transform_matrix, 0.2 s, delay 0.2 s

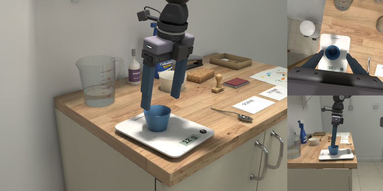R 229 571 969, 10 13 -99, 74 -67 -1, 98. Camera -505 544 1277, 92 9 -38, 9 -100 -2
matrix: 0.662 0.742 0.105 0.229 0.731 -0.670 0.130 0.571 0.167 -0.009 -0.986 0.969; gripper: 0.098

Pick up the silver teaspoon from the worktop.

matrix: 0.658 0.749 0.081 0.275 0.741 -0.663 0.107 0.502 0.133 -0.010 -0.991 0.977; gripper: 0.063
